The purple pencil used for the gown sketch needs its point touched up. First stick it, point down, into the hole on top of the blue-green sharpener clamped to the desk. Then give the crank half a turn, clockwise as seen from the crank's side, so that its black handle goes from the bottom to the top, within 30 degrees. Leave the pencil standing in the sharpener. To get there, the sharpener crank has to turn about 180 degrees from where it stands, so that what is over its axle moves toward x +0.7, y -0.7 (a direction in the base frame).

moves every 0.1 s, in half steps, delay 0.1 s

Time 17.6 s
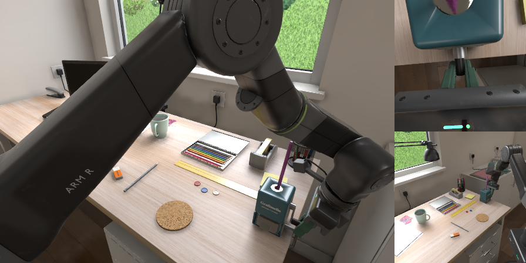C527 R562612340475595518558500581015e505497315

R484484477
R480474474
R480460474
R485448479
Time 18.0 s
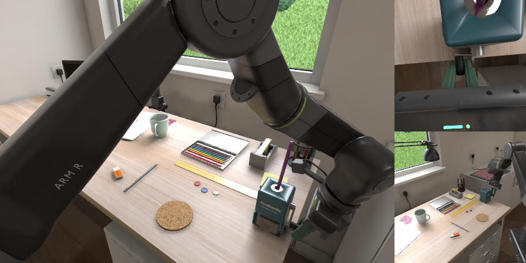C527 R558607335475595518558500581015e502491312

R493438490
R502434504
R510442515499502498508
R516456523499502498506
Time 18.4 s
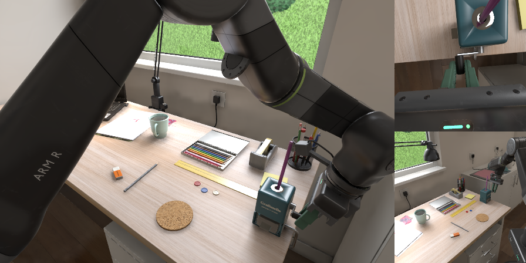C527 R558594335475595517558501581015e497486310

R518470527502500499500
R517482525
R514490520
R510496515
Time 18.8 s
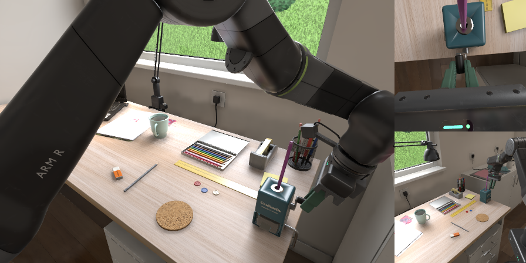C527 R562589340474595518558501581015e498487312

R508498512
hold
hold
hold
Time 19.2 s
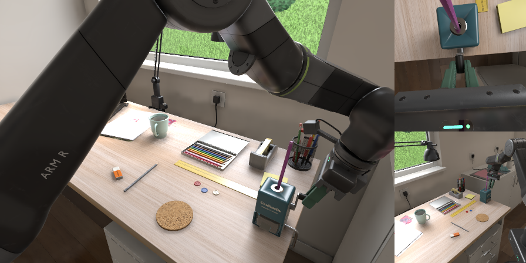C527 R563589342474595518558501581014e498488313

R500502500501502497530
hold
hold
R500502500500500500500
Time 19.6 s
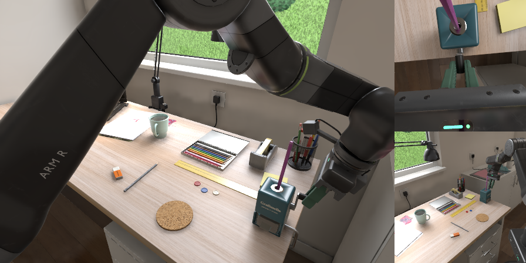C527 R563589342475595518559500581014e498488313

hold
R498498501
R497494499
R501486497
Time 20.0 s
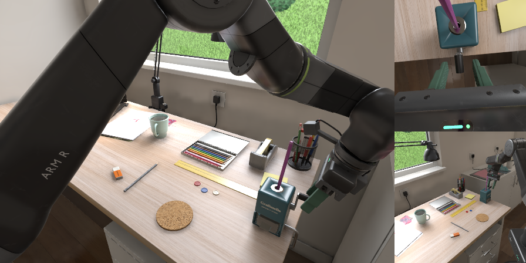C527 R563589342475595518559500581044e498488313

R509474491
R518460487
R526450480
R530448476
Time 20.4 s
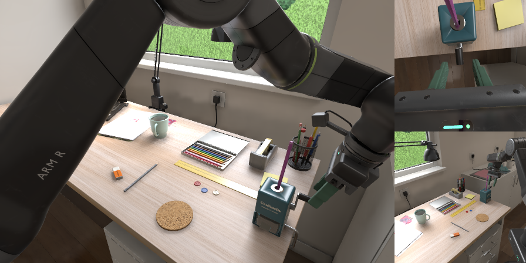C527 R567581339475595518559500581044e498487310

R529456477
R521468485
R512482492
hold
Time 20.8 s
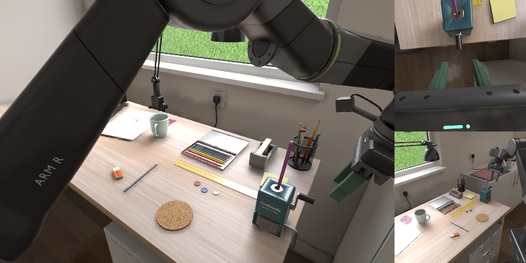C527 R572574335475595518559500581044e500487309

hold
R497498499
hold
hold
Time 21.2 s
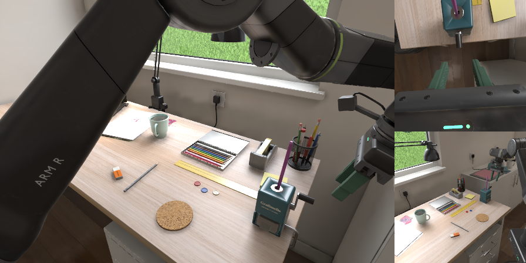C527 R572574335475595518559500581044e500488308

hold
hold
hold
hold
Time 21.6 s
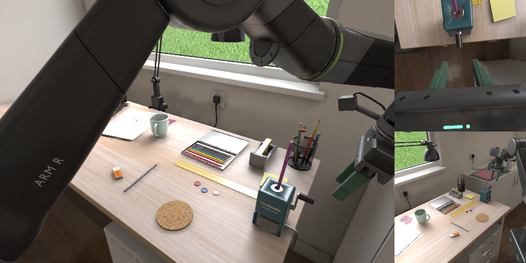C527 R572574335475595518559500581044e500488308

done
